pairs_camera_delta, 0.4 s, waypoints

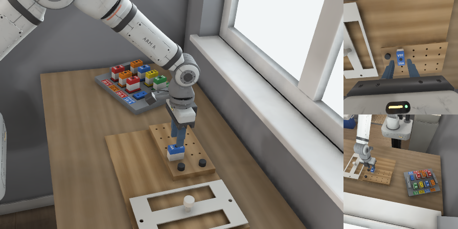R 16 68 1079, -7 82 57, -33 -56 76, 35. Camera 776, 7 -82 -57

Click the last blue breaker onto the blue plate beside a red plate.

position x=-4 y=+37 z=+27 rotation rx=-0.2 ry=+0.0 rz=-0.1
